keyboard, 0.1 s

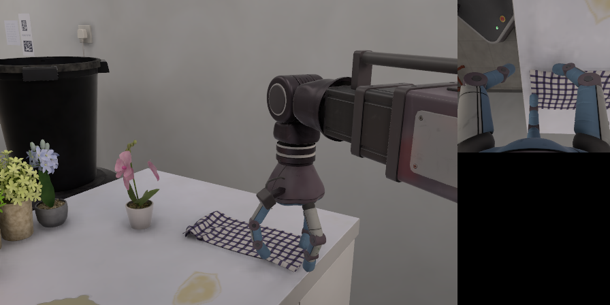R 103 355 653, 0 100 -4, -43 4 90, 70, tips 0 -43 147, 37 22 147, -37 22 146. Camera 1367, 0 28 96, 100 0 0

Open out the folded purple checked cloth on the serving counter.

> s2 e4
